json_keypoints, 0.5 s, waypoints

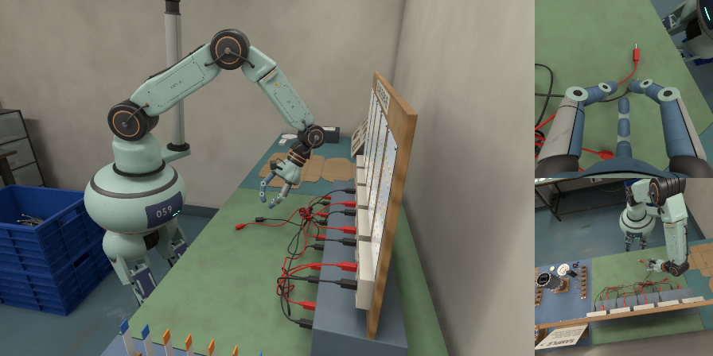R 370 177 88, -31 -48 -82, -76 64 -8, 22, tips 0 -19 147, 17 9 147, -17 10 147. Base. Camera 860 -543 556, -52 75 -40, 82 57 -1
{"arm": {"points": [407.7, 234.2, 186.6, 386.6, 163.3, 89.8, 354.3, 190.4, 86.2], "thumb": [0.0, -19.0, 146.5], "index": [16.6, 9.5, 146.6], "middle": [-16.7, 9.7, 146.8]}, "base": [0.0, 0.0, 0.000]}

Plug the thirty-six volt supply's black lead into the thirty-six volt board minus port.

{"arm": {"points": [433.2, 253.7, 128.0, 383.5, 190.4, 36.6, 349.0, 208.2, 52.7], "thumb": [0.0, -19.1, 147.1], "index": [16.3, 9.0, 146.8], "middle": [-16.9, 10.0, 146.9]}, "base": [0.2, 0.0, 0.000]}
